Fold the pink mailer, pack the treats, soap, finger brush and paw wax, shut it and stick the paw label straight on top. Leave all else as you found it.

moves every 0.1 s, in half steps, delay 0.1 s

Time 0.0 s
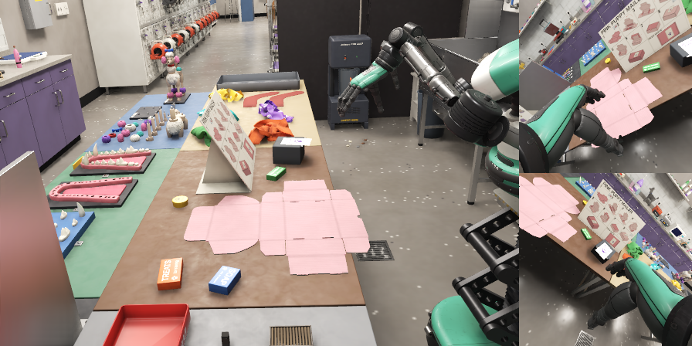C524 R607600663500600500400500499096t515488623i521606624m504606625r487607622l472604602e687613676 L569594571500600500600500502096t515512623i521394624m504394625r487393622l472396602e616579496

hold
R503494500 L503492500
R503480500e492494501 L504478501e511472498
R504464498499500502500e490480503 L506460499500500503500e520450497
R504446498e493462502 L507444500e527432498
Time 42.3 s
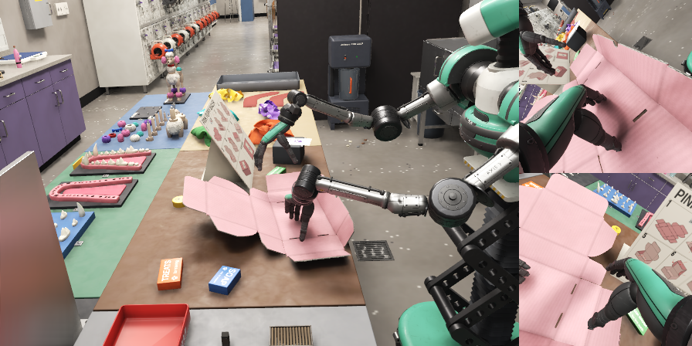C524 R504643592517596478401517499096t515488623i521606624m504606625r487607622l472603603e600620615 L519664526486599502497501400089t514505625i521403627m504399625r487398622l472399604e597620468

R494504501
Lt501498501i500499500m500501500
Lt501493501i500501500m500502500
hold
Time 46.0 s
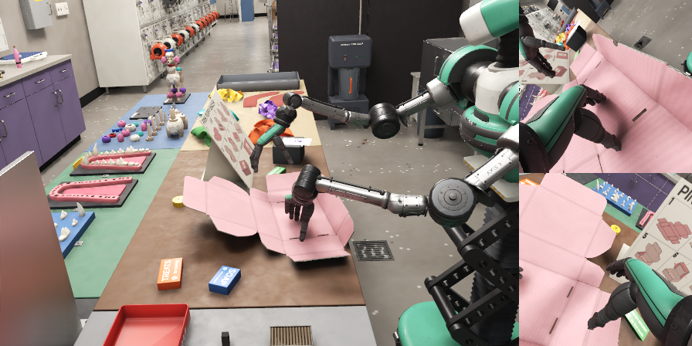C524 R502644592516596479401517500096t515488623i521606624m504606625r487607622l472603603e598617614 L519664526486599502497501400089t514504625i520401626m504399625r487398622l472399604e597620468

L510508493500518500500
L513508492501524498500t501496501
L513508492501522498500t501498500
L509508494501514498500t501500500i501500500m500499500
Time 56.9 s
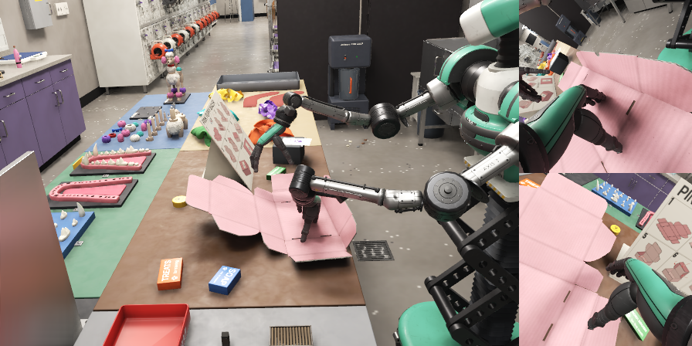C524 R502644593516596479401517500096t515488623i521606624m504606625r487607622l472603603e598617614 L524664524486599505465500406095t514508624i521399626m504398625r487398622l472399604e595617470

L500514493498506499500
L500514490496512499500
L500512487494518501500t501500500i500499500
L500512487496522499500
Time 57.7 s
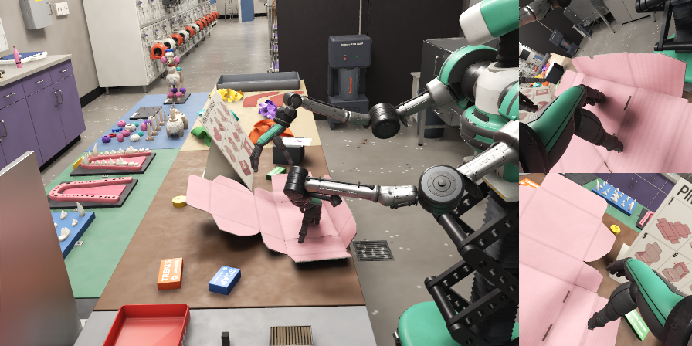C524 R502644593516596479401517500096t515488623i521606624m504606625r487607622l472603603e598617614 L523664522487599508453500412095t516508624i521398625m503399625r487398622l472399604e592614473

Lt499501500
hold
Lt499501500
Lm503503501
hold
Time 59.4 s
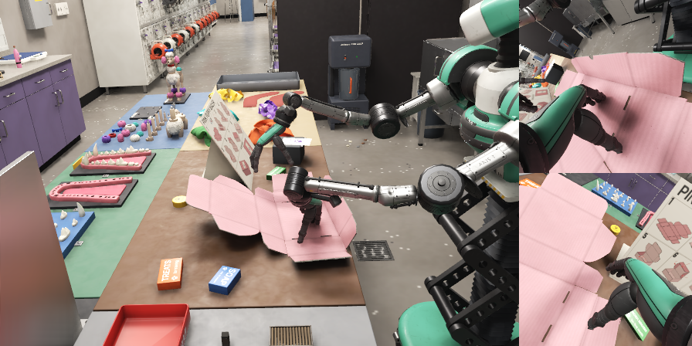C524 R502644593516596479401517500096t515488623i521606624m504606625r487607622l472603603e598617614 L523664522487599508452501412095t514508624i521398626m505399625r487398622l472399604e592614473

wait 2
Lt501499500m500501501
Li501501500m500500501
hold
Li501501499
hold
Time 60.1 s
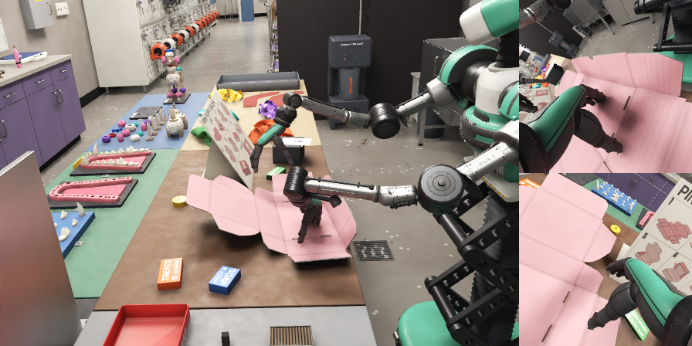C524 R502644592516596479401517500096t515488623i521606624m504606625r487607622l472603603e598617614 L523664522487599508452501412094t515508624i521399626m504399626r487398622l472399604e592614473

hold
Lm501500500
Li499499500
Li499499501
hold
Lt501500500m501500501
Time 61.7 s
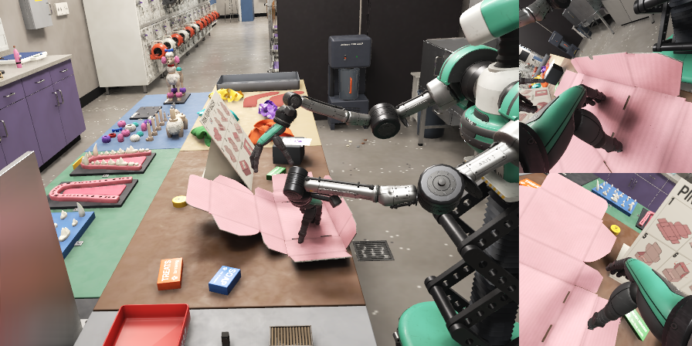C524 R502644592516596479401517500096t515488623i521606624m504606625r487607622l472603603e598617614 L523664522487599507452500412093t515506624i521398626m504398625r487398622l472399604e592614473

hold
Li500500499
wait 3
Lt501498500
Li500500501
hold
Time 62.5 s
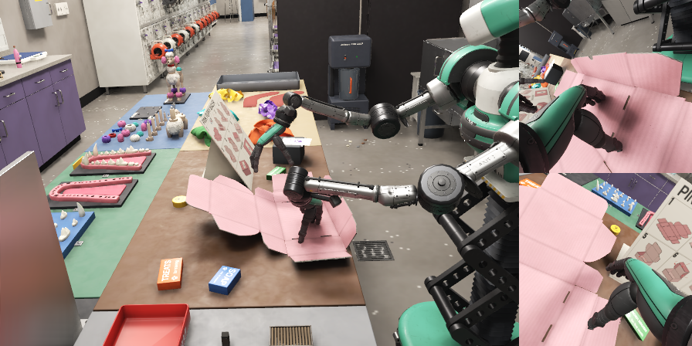C524 R502644592516596479401517500096t515488623i521606624m504606625r487607622l472603603e598617614 L523664522487599507452500412093t515506624i521398625m504398625r487398622l472399604e592614473

hold
Lt501498501m501500500
Li500501500
hold
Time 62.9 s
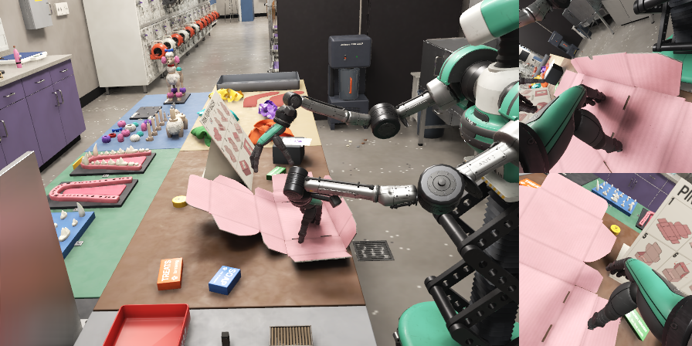C524 R502644592516596479401517500096t515488623i521606624m504606625r487607622l472603603e598617614 L523664522487599507452500412093t515506624i521398625m504398625r487398622l472399604e592614473

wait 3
Lt500498500
hold
Lm501499501
Li501502501
hold
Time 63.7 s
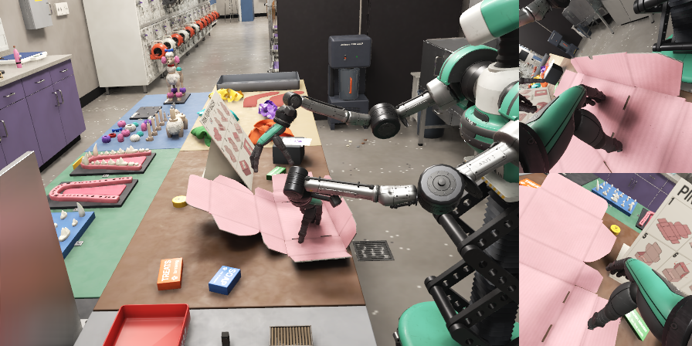C524 R502644592516596479401517500096t515488623i521606624m504606625r487607622l472603603e598617614 L523664522487599507452500412093t515506624i521398625m504398625r487398622l472399604e592614473

hold
Lm501500501
hold
Li500502500
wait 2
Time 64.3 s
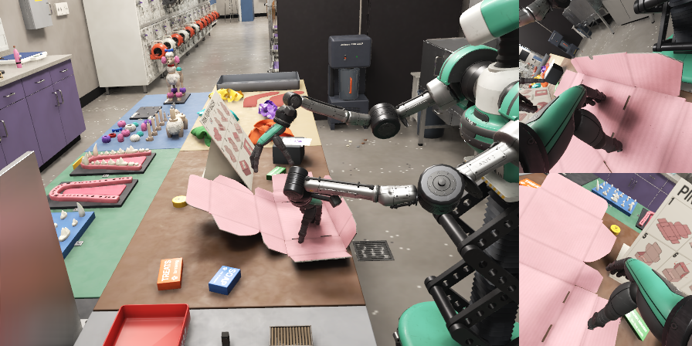C524 R502644592516596479401517500096t515488623i521606624m504606625r487607622l472603603e598617614 L523664522487599507452500412093t515506624i521398626m504398625r487398622l472399604e592614473

hold
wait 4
Li499501501
Lm500499501
hold
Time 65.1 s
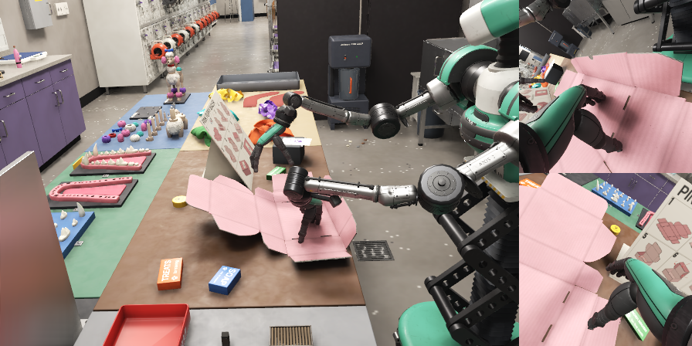C524 R502644592516596479401517500096t515488623i521606624m504606625r487607622l472603603e598617614 L523664522487599507452500412093t515506624i521398625m504398625r487398622l472399604e592614473

hold
hold
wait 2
R492506491501514498500 Li501501500
R485510481501526498500
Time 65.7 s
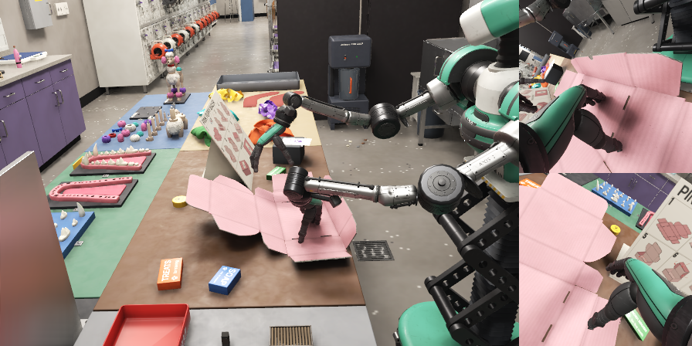C524 R502644592516596479401517500096t515488623i521606624m504606625r487607622l472603603e598617614 L523664522487599507452500412093t515506624i520399626m504398625r487398622l472399604e592614473

R479512471501534498500 Lm501499501
R478512473500534497500
R481512478500530497500
R488508489501516498500
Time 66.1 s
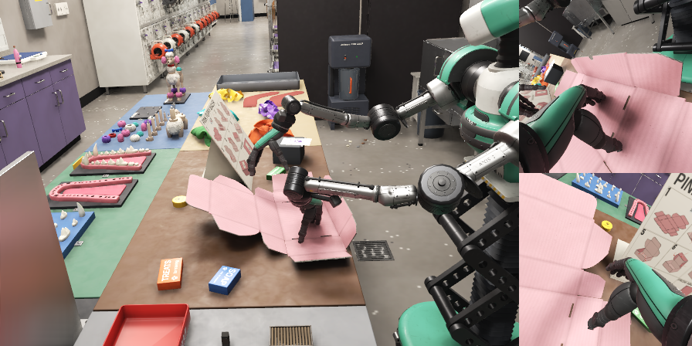C524 R499646588513596476404518520096t515488623i521606624m504606625r487607622l472603603e596617609 L523664522487599508452500412093t515506624i521399625m504398626r487398622l472399604e592614473

Lm501499500
Li500500501
L499500502500500500500
hold
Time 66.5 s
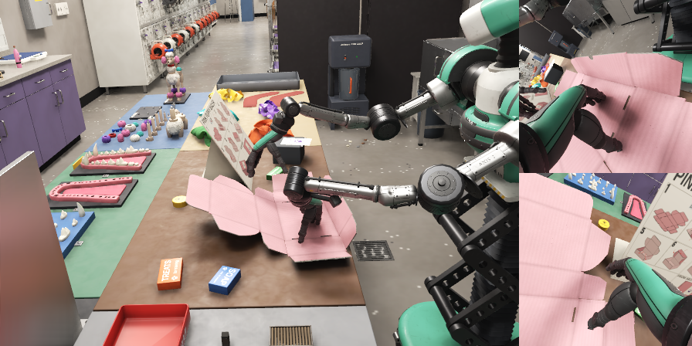C524 R497647586512596476405518527096t515488623i521606624m504606625r487607622l472603603e596616607 L523664522487599507452500412093t515506624i521398626m504398625r487398622l472399604e592614473

hold
Lm499501500
hold
Li499498499
Lt499498500
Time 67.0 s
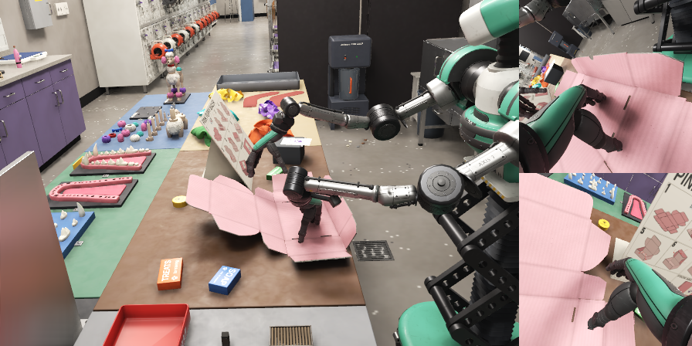C524 R497647587512596476405518527096t515488623i521606624m504606625r487607622l472603603e596616607 L523664522487599508452501412091t516505624i521400626m504398626r487398622l472399604e592614473

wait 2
Li500496498
Li501496498
Li501495498
Li501495497
Li501493497
R498502496500504500500 L501504498t501500500i501492496
R493504490501512498500 L501510498497500500500i500491496
R489518484501516496500 L502514497496500499500i500491496
R488542486503512490500 Li500492496
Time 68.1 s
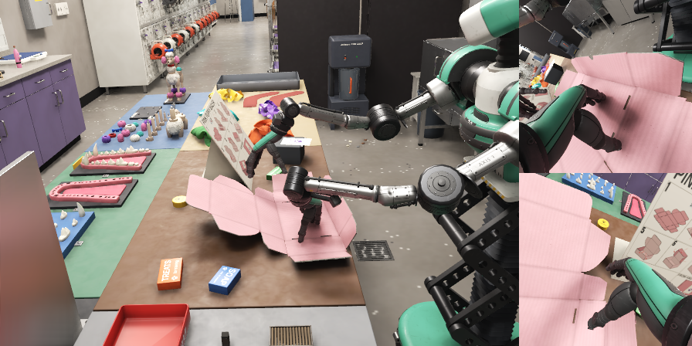C524 R497647586511596476406519530096t515488623i521606624m504606625r487607622l472603603e595616606 L523664522487599507452500412092t515504624i521397625m504398625r487398622l472399604e592614473

R490564490505506486500 Li501493496
R492568494505502486500 Li500499499
R503554500506494489500 Li500504501
R524524508502478494500 Lt502500501i500505502m502501501
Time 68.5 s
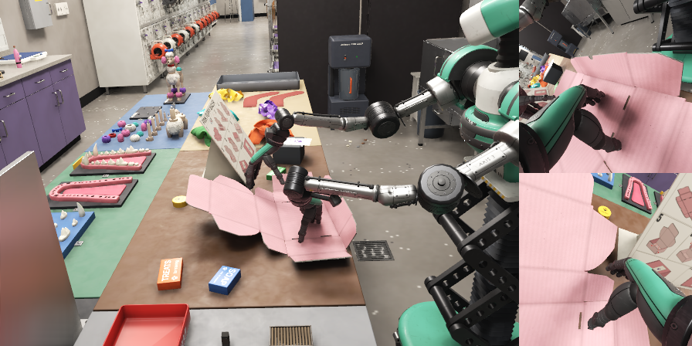C524 R495658584518596477410525536096t515488623i521606624m504606625r487607622l472603603e592612601 L523664522487599507452500412094t515504624i521393624m503398625r487398622l472399604e592614473

R538492519500466500500
R542470524498460503500 Li500501500
R540462520495462506500 Lt502500500
R540464513490464510500 Lm501501501
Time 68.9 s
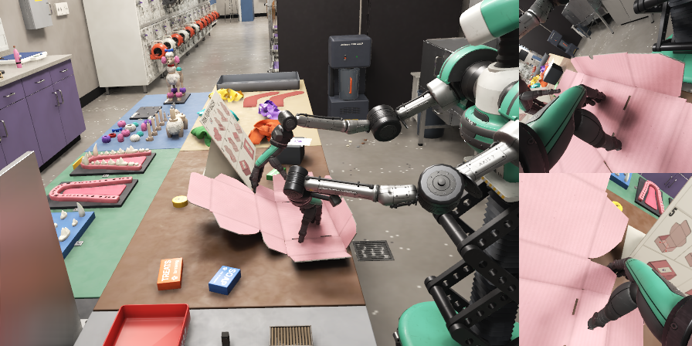C524 R502658587523596482405526518096t515488623i521607623m504606625r487607622l472603603e596617606 L523664522487599507452500412091t515504625i521397625m504398625r487398622l472399604e592614473

R540472497489468512500 Lt503500500i500502500
R536478472490474510500i500497501
R528488451494482508500
R516498436498488503500
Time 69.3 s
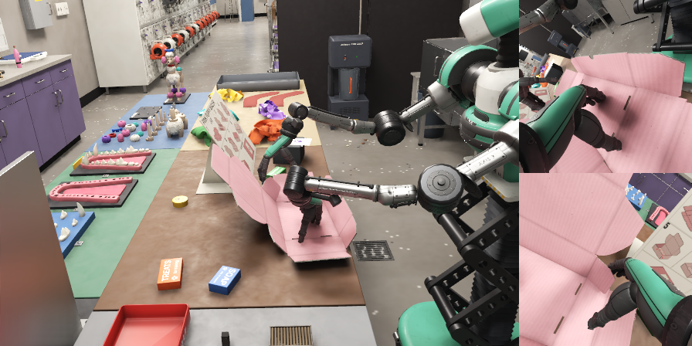C524 R509652586520596481402519495096t515488623i520607623m504606625r487607622l472603603e603624613 L523664522487599507452500412091t515504624i521398625m504398625r487398622l472399604e592614473

R504506432499494502500i502497501e496500482 Li500501501
R496512432i502497501e488490486
R491520433i503495502e486486489
R485530441i502496501e481484488
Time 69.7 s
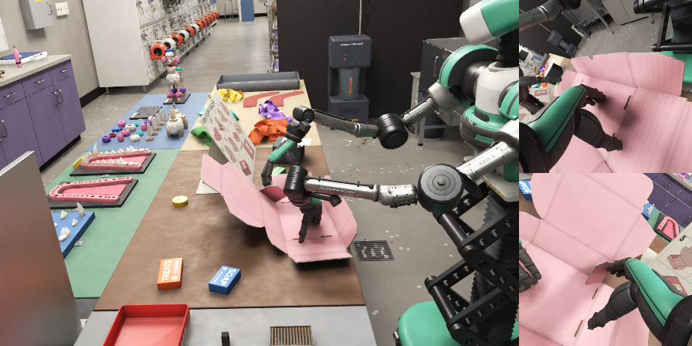C524 R511652574518596481402517490096t515488623i520604624m504606625r487607622l472603603e603625610 L523664522487599507452500412091t516505624i521399626m504398625r487398622l472399604e592613473

R485532456i502495501e485488486
R490520480i501496501
Ri500503500
Ri499506499m500501500 Li500499500
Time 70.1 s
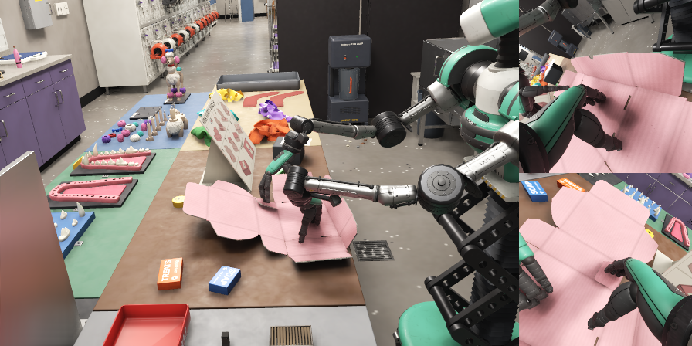C524 R508657565519596481402517489096t515488623i522599626m504606625r487607622l472603603e600623607 L523664522487599507452500412091t516504624i521399626m504398625r487398622l472399604e592614473

Ri499506498
hold
Lt501500500
R497502500m500502499
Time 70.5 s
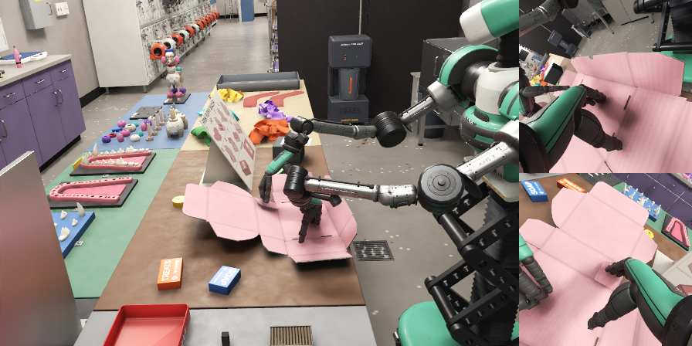C524 R508658565518596481402517489096t515488623i521602625m504606626r487607622l472603603e600623608 L523664522487599507452500412091t516504624i521399626m504398625r487398622l472399604e592614473

hold
hold
Li500499499
Li500499499
Rm500501500 Li500499499
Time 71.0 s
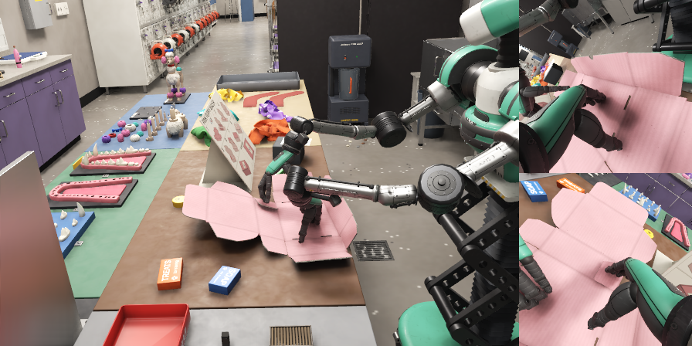C524 R508658565518596481402517489096t515488623i521601626m504606625r487607622l472603603e600623608 L523664522487599507452500412091t516505624i521399626m504398625r487398622l472399604e592614473

Li500498498
Li500497498
R497500500t500505502i500502500m500499501r500499500l500499501 Li500496498m500499500
R508476516t500510502i500498500m500494501r500493500l500496502 Li501494497
R523442540t500509501m500491500r500490500 Li501493496
R528424566t500505501i500495500m500490500r500495500l500498501 Lt500499500i501492496
